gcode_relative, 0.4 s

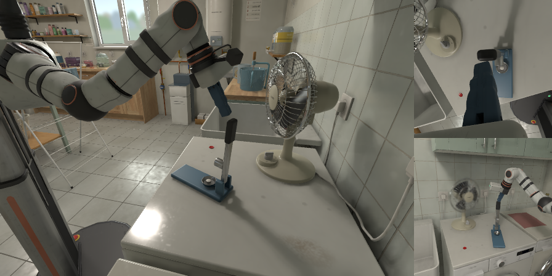R 476 -505 270, 35 -25 -90, -83 -53 -18, 0. Camera 194 -877 421, 47 77 -44, 85 -52 0

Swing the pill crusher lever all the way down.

G91 G1 X20.5 Y-46.8 Z-19.3 A1.1 B-3.0 C-1.2 S0.0
